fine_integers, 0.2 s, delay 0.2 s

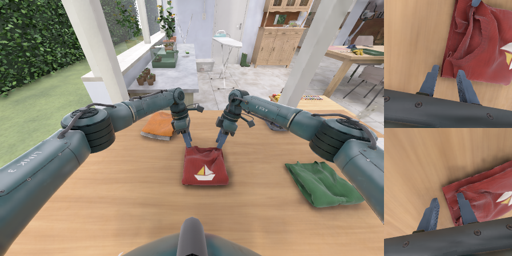R 559 -120 860, -19 27 -94, -98 5 22, 34. L 562 14 862, -22 -25 -94, -97 6 21, 34. Base. Head 0 39. Camera 115 0 1305, 78 0 -63, 0 -100 0
55885,-11996,85957,-20718,22471,5203,3438,56239,1381,86231,19490,-20095,372,3444,0,0,0,9,6828

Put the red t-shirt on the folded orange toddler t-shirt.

57074,-13174,89025,-20434,21565,3291,3437,57496,2554,89300,20012,-20996,2021,3444,7,2,0,9,6844
